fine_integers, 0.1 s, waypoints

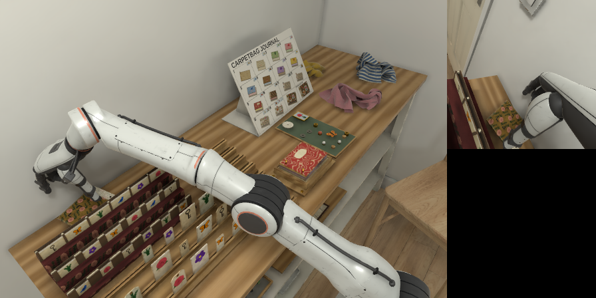R 860 282 938, 8 -7 -99, 86 51 3, 85, tips 22 -6 178, 22 139 178, 9 62 106, -14 57 93, -30 55 84. Base. Camera 92 474 1634, 52 -56 -65, -75 -66 -3
85953,28159,93752,14970,26383,-338,8524,2170,-595,17795,2161,13932,17790,871,6186,10591,-1392,5708,9348,-3016,5546,8434,0,0,0

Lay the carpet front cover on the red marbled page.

86422,28055,92857,15602,25987,-244,8623,2152,-778,17626,2158,13770,17842,869,6185,10579,-1395,5713,9319,-2966,5559,8387,0,-13,-1
